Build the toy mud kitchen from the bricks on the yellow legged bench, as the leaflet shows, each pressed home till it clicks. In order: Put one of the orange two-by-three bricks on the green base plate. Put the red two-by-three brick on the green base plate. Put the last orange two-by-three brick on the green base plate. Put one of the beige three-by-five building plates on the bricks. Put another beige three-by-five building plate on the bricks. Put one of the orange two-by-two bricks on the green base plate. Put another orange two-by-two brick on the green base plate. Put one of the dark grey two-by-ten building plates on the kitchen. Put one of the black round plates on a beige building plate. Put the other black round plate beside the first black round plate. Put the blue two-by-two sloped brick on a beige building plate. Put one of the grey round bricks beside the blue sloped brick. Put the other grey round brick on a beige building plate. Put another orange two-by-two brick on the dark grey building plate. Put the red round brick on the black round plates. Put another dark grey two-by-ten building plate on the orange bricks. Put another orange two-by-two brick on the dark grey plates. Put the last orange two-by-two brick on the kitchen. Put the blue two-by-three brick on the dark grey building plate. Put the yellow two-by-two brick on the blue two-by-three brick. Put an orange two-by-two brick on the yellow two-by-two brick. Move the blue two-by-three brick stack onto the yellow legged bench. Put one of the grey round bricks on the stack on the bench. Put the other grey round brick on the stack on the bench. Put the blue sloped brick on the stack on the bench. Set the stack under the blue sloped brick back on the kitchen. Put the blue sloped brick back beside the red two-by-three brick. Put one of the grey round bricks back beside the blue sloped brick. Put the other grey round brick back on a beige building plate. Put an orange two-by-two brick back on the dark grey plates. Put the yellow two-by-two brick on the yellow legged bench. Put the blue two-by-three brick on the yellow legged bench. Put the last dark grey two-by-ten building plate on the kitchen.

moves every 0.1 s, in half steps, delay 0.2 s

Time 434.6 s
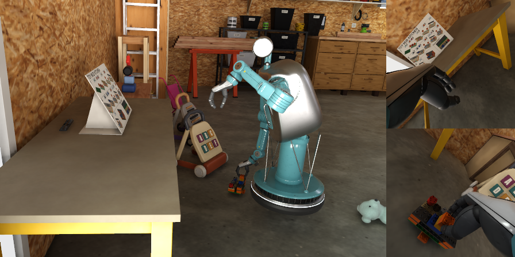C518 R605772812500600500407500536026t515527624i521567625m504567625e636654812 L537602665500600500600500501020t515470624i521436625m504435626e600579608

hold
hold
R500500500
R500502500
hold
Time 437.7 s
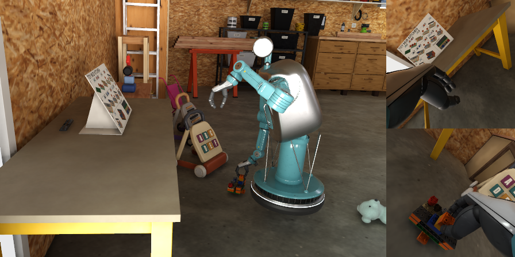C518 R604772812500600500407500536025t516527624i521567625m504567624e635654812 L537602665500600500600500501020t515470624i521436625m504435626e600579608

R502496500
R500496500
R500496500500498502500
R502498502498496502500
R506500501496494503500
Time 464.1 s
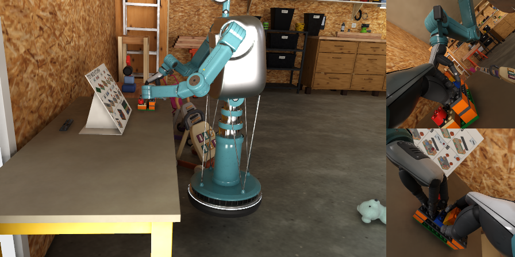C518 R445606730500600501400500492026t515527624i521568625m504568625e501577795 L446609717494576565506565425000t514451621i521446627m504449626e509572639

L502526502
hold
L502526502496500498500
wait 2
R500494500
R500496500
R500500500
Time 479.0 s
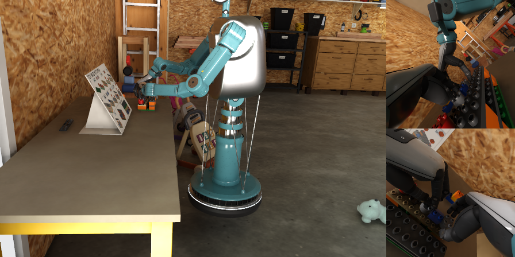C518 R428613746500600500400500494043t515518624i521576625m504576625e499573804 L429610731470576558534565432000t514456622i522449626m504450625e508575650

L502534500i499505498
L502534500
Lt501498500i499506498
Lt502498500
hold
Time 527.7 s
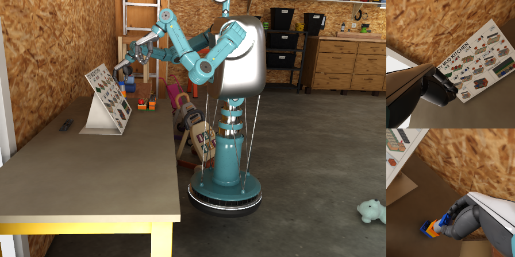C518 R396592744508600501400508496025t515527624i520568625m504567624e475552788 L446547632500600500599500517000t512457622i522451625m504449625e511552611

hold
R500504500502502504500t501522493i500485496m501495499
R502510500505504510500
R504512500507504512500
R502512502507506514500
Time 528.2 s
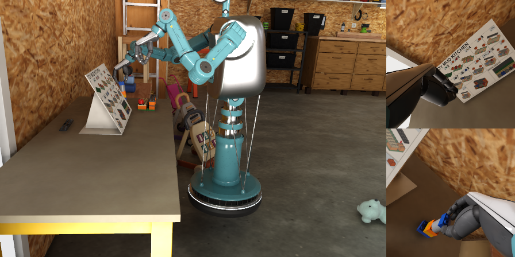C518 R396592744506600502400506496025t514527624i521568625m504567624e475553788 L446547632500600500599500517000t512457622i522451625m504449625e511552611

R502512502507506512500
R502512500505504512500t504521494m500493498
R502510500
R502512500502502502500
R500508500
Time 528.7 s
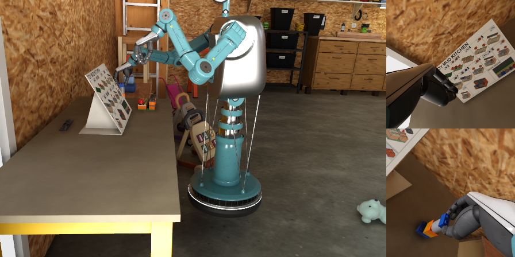C518 R397595744495600507400495501025t513528624i522568625m504567625e478557789 L446547632500600500599500517000t512457622i522451625m504449625e511552611

R500506498500500500500
R500504500
R500504500
hold
hold
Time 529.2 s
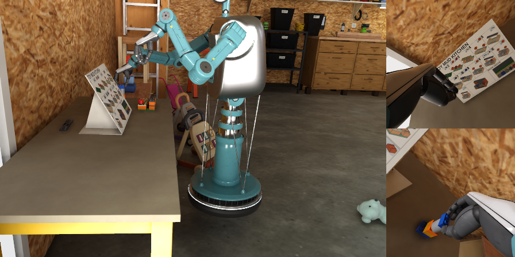C518 R397597744495600507400495501025t513528624i522568625m504567625e478558788 L446547632500600500599500517000t512457622i522451625m504449625e511552611

hold
Rt502511497i499492498m500497499
Rt499500500i500499500m500499500
Rt500499500i500501500m500501500
Rt500499500i500502500m500502500
Rt500499500i500502500m500503500
Rt500498500i500503500m500504500
Rt501491500i500508500m500510500
Rt501491500
R500500500t502493500
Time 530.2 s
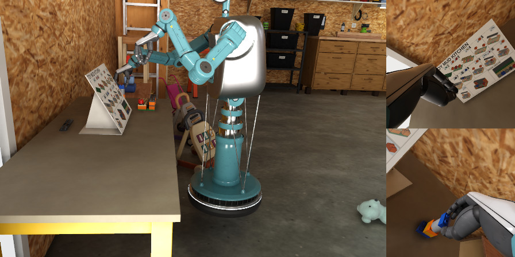C518 R397597744495600507400495501032t513524624i522572626m504571625e479558788 L446547632500600500599500517000t512457622i522451625m504449625e511552611

hold
hold
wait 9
R500500500498496498500i500499500m500499501e497496510
R502500500494490496500
R500500500494488494500
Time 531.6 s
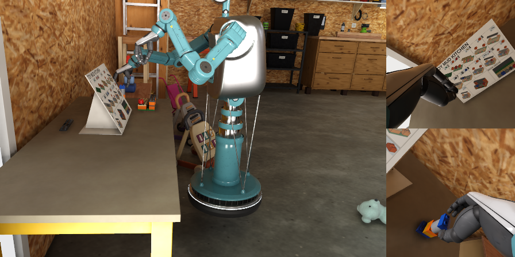C518 R397597744495600507400495501048t515516624i522578626m504579625e479558788 L446547632500600500599500517000t512457622i522451625m504449625e511552611

R500502498494488494500m500499500
R500502498494490496500
R502502500494490496500
R502502500496494496500
hold
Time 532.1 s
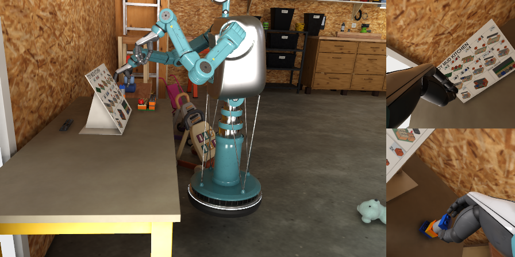C518 R397597743498600502400499492047t515516624i522577626m504578626e478557791 L446547632500600500599500517000t512457622i522451625m504449625e511552611

hold
Rt500503501i500497500m500497500
Rt500503500m500498499
Rt501511499i499493499m500496499
Rt500502500i500498500m500499500
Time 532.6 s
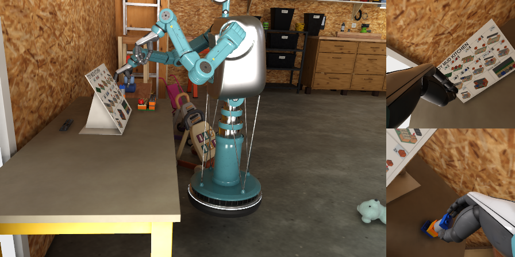C518 R397598743500600500401500489044t515517625i522576626m504576626e478557792 L446547632500600500599500517000t512457622i522451625m504449625e511552611

Ri500501500
hold
hold
hold
Rt500506500i500494500m500494500
Rt500512500i500488500m500489500
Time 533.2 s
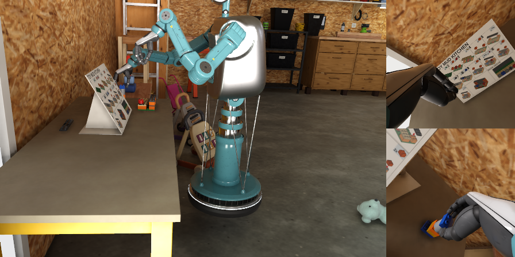C518 R397598743500600500401500489040t515520625i521575626m504575625e478557792 L446547632500600500599500517000t512457622i522451625m504449625e511552611

Ri500488500m500488500
Rt500504499i500498499m500499499
Rt501512496i499496497m500500498
Rt502519494i499492497m500498498
Ri499490497m500495498
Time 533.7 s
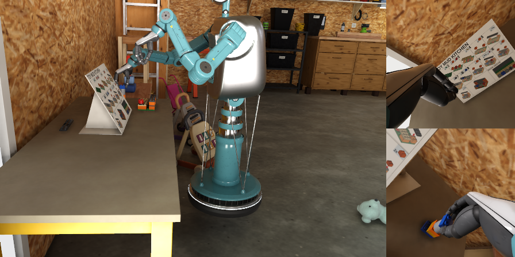C518 R397598743500600500401500489028t515524625i521568626m504568626e478557792 L446547632500600500599500517000t512457622i522451625m504449625e511552611

Ri500487497m501493498
Rt501516496
hold
hold
hold
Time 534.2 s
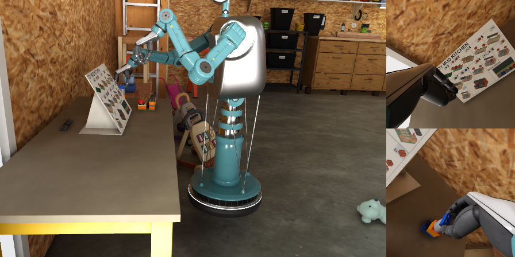C518 R397598743500600500401500489026t516527624i522568625m505569625e478557792 L446547632500600500599500517000t512457622i522451625m504449625e511552611

R500496500
R500494500
R500488500
R500482500
R500478500 Lm499501500
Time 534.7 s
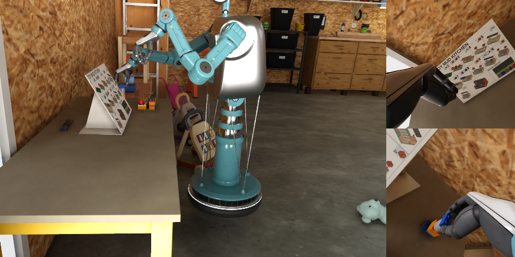C518 R397597743500600500401500489026t515527624i522568625m505568625e478557792 L446547632500600500599500517000t512457622i522451625m504449625e511552611

R500480500
R500484500
R500488500
Lm501501499
R500496500
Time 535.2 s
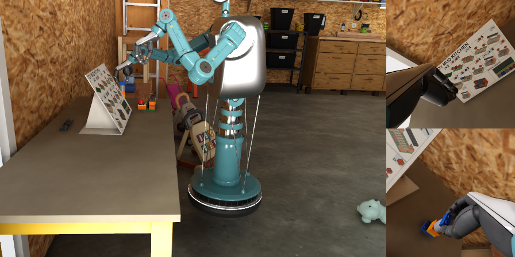C518 R397592743500600500401500489026t515527624i522568625m505568625e477555792 L446547632500600500599500517000t512458622i522451625m503450626e511552611

hold
hold
hold
R498486500
R500470500 Lm500502499
R500454500
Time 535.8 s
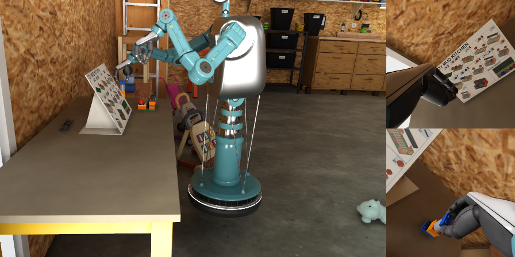C518 R397591743500600500401500489026t515527624i522568625m505568625e477555792 L446547632500600500599500517000t512458622i522451625m504449626e511552611

R500448500
R500442500
R500444500t502518495i499489497
R500454502
R500464500
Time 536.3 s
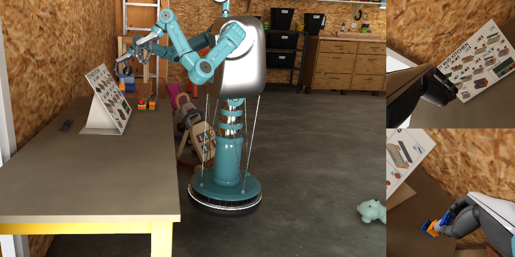C518 R397580743500600500401500489026t515527624i522568625m505568625e474551793 L446547632500600500599500517000t512458622i522451625m504450625e511552611

R500480500
R500492500
R500500500
hold
hold
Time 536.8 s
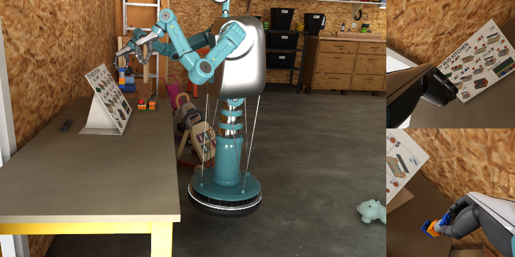C518 R397572743500600500401500489026t515527624i521568625m505568625e473548792 L446547632500600500599500517000t512458622i522451625m504450625e511552611

B499500500
B497500499
B496499499
B495499499
B494499499
B492499498
B491499498
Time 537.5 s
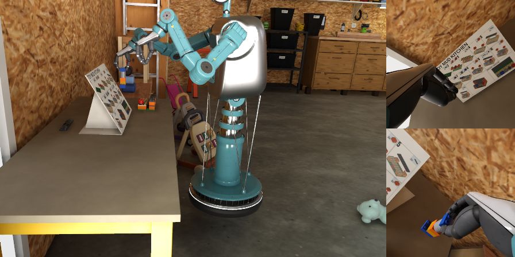C518 R399572744500600500401500490026t515527624i521568625m505568625e474548793 L447547632500600500599500517000t512458622i522451625m504450625e512552612

B490498498
B490498498
B490498498
B490499498
B491499497
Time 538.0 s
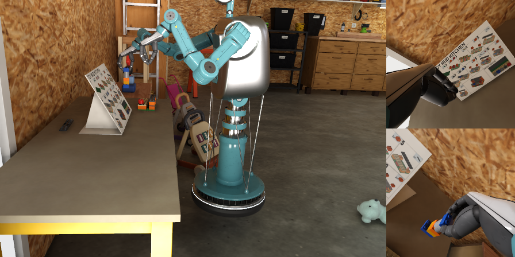C518 R404572746500600500400500490026t515527624i521568625m505568625e480548795 L451547634500600500599500516000t512458622i522451625m504450625e516552614

B491499497
B492498498
B493499499
B494499499
B495499499
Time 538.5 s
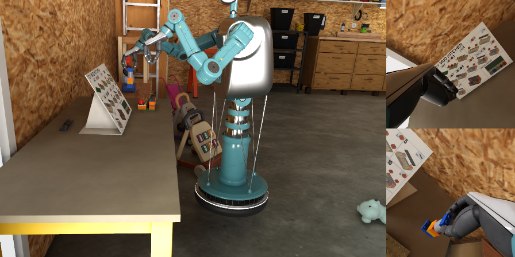C518 R409572749500600500400500491026t515527624i521568625m505568625e485548797 L455547636500600500599500515000t512458622i522451625m504450625e520552615

B496499499
hold
B498500499
B491499498
B481497496
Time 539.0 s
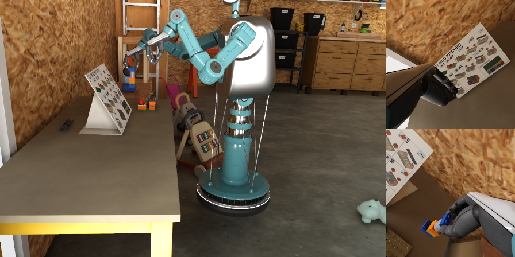C518 R411572750500600500400500492026t515527624i521568625m505568625e488548798 L458547638500600500599500515000t512458622i522451625m504450625e522552616

B471495494
B462494491
B453493489
B447492488
B441492487
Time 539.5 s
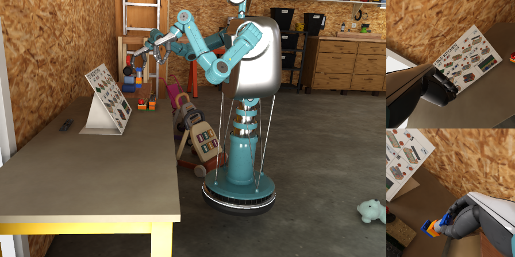C518 R423572756500600500400500493026t515527624i521568625m505568625e501548802 L467547642501600500599500513000t512458622i522451625m504450625e532552619

B437491486
B435490485
B434490485
B434491485
B435491485
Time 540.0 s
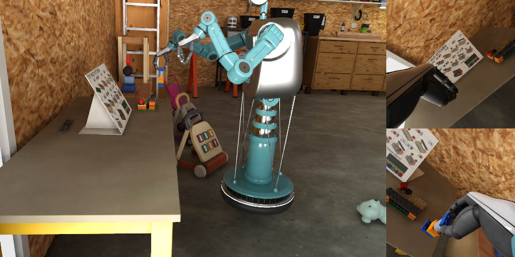C518 R457572770500600500400500499026t515527624i521568625m505568625e537548812 L495547654500600500600500508000t512458622i522451625m504450625e558552628

B439491486
B444492487
B451493489
Lt499499500 B458494490
B466495492
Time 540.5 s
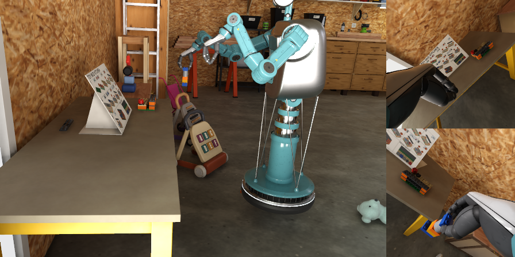C518 R494572783500600500400500504026t515527624i521568625m505568625e576548821 L526547666500600500600500502000t512458622i522451625m504450625e587552636

B475496494
B485497497
hold
hold
hold
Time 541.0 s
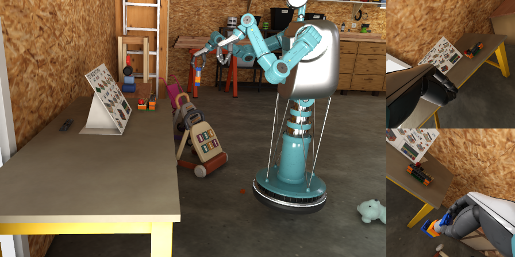C518 R512572789500600500400500507026t515527624i521568625m505568625e595548824 L541547670500600500600500500000t512458622i522451625m504450626e601552639

hold
hold
hold
hold
R512516506500502500500
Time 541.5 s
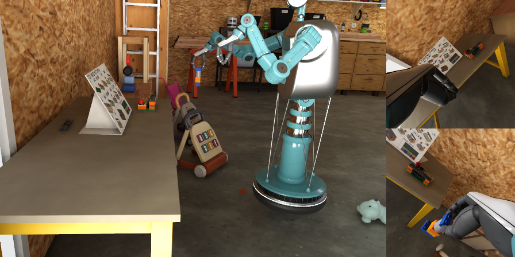C518 R512572789500600500400500507026t515527624i521568625m505568625e595548824 L541547670500600500600500500000t512458622i522451625m504450626e601552639

R525534513500504500500
R542556521500506500500
R551570525500508500500
R558578528500508500500
R558578530500508498500 Lm500501499
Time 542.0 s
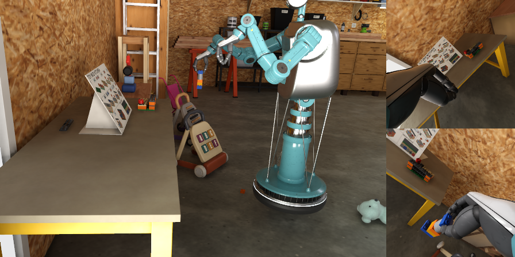C518 R517579791500600500400500509026t516527624i521568625m505568625e599553828 L541547670500600500600500500000t512458622i522451625m504450626e601552639

R558580530500508498500t503518494m499494498
R558580530502508500500
R558580528502508500500
R558578528500508498500e560526527
R558580528500510498500e560522527
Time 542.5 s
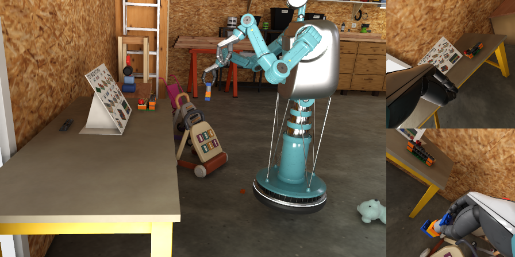C518 R532600799500600500401500517026t516527624i521568625m504568625e615566836 L541547670500600500600500500000t512457622i522451625m504449625e601552639

R558580530500510500500
R558580528500508500500
R558578530500508500500
R558580530502508500500
R558580530502508500500t501517495
